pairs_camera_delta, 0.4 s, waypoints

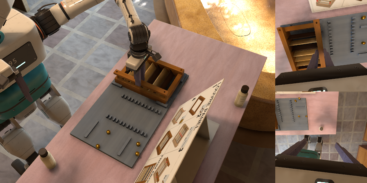R -383 62 840, 3 61 79, -64 62 -45, 128. L 10 -46 1207, 3 61 79, -50 70 -52, 22. Base. Camera 1023, -3 -61 -79

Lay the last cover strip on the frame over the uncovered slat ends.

L: position x=+1 y=+11 z=+14 grip=-22 | base forward=+0 left=+0 turn_left=+0.0
